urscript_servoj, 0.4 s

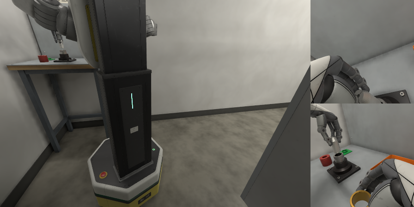R joints 78 60 -67 126 -121 44 -77, 498 22 969, -11 69 -72, 99 17 0, 33, tips 15 27 134, 26 75 135, 7 77 135, -11 47 60. L joints 125 68 -123 117 78 -47 76, 669 226 1034, -3 0 -100, -100 3 3, 23, tips 15 -31 134, 26 -70 136, 6 -71 136, -11 -64 131. Torso joints 614. Base. Camera -693 218 1022, 74 -51 -43, -56 -83 1
servoj([1.3664, 1.0526, -1.1741, 2.1997, -2.1201, 0.7721, -1.3452]) # right
rq_move(174) # right
set_thumb([0.015, 0.027, 0.134]) # right
set_index([0.026, 0.075, 0.135]) # right
set_middle([0.007, 0.077, 0.135]) # right
set_ring([-0.011, 0.047, 0.060]) # right
servoj([2.1742, 1.1914, -2.1393, 2.0419, 1.3591, -0.8132, 1.3348]) # left
rq_move(199) # left
set_thumb([0.015, -0.031, 0.134]) # left
set_index([0.026, -0.070, 0.136]) # left
set_middle([0.006, -0.071, 0.136]) # left
set_ring([-0.011, -0.064, 0.131]) # left
set_torso([0.614])
set_base([0.000, 0.000, 0.0000])

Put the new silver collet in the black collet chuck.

servoj([1.3670, 1.0531, -1.1733, 2.2019, -2.1209, 0.7739, -1.3437]) # right
rq_move(211) # right
set_thumb([0.017, 0.063, 0.120]) # right
set_index([0.024, 0.059, 0.130]) # right
set_middle([0.006, 0.057, 0.127]) # right
servoj([2.1513, 1.1376, -2.1240, 1.9599, 1.5373, -0.8354, 1.1997]) # left
rq_move(236) # left
set_thumb([0.018, -0.059, 0.124]) # left
set_index([0.023, -0.051, 0.129]) # left
set_middle([0.006, -0.060, 0.131]) # left
set_base([0.000, 0.000, 0.0001])
